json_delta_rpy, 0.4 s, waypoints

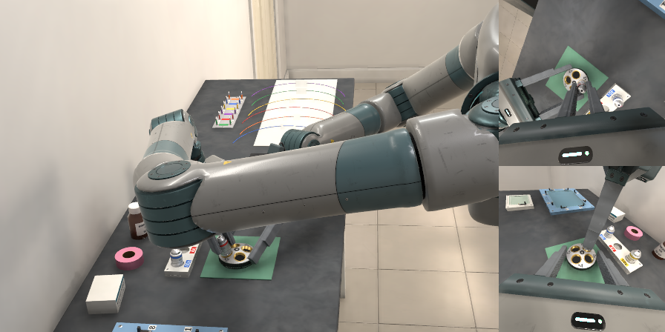R 560 -2 875, 29 80 -53, 94 -34 0, 75. L 584 19 900, -21 -16 -97, 54 81 -25, 22. Base. Camera 85 1085 1650, 33 -83 -45, -94 -34 -7

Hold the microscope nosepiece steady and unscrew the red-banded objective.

{"right": {"position": {"x": 0.0, "y": 0.1, "z": 0.1}, "rotation": {"roll": 0.1, "pitch": 0.1, "yaw": 0.0}, "grip": 0.53}, "left": {"position": {"x": 0.1, "y": -0.3, "z": 0.1}, "rotation": {"roll": 6.5, "pitch": 2.7, "yaw": 26.0}, "grip": 0.12}, "base": {"forward": 0.1, "left": -0.1, "turn_left": 0.0}}
